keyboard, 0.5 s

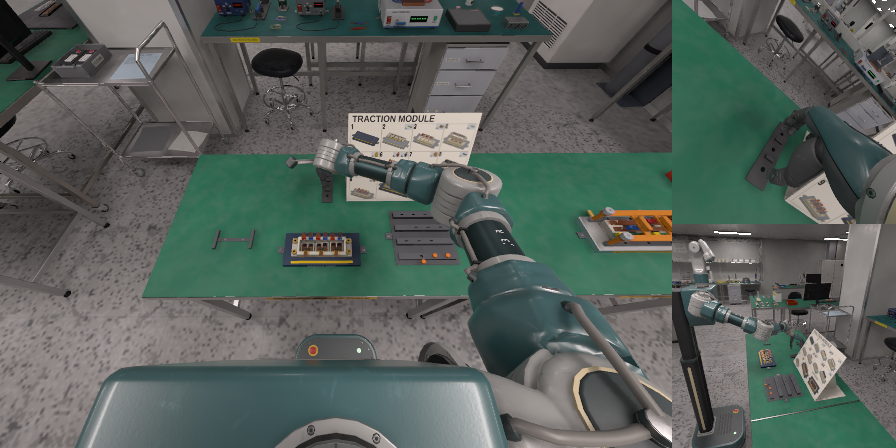R -47 608 533, -1 100 0, -12 0 99, 64, tips 15 7 124, 24 86 125, 6 86 125, -10 40 66, -21 39 59. Base. Head 0 60. Camera 689, 0 87 49, 100 0 0

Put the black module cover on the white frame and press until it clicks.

> d7 f28 w18 e5
